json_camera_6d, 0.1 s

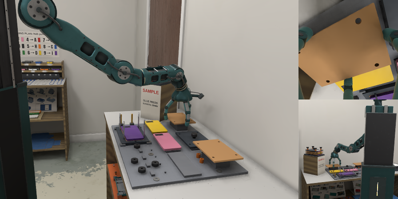R 154 93 1165, -3 97 24, -66 16 -74, 123, tips 0 -72 153, 59 34 154, -60 35 153. Base. Camera 425, 3 -97 -24
{"arm": {"position": [0.154, 0.093, 1.165], "rotation": [0.753, 0.183, -0.632, -0.657, 0.163, -0.736], "gripper": 0.123, "thumb": [0.000, -0.072, 0.153], "index": [0.059, 0.034, 0.154], "middle": [-0.060, 0.035, 0.153]}, "base": [0.000, 0.000, 0.000]}

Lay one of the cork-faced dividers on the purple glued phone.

{"arm": {"position": [0.149, 0.063, 1.155], "rotation": [0.753, 0.183, -0.632, -0.657, 0.164, -0.735], "gripper": 0.108, "thumb": [0.000, -0.063, 0.155], "index": [0.050, 0.028, 0.155], "middle": [-0.048, 0.028, 0.155]}, "base": [0.000, 0.000, 0.000]}
